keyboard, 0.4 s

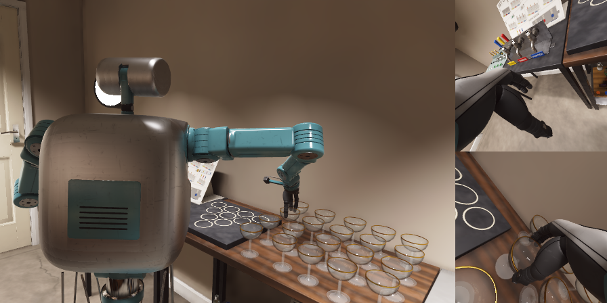R 275 445 1244, 0 100 0, 47 0 88, 74, tips 15 3 125, 21 93 126, 4 92 125. L -425 463 1235, 0 100 0, 3 0 -100, 88, tips 15 5 124, 21 -98 125, 4 -98 125. Base. Camera 555, 1 16 99, 100 -4 0

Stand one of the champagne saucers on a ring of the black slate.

R> a46 r30 w30 q5 x15
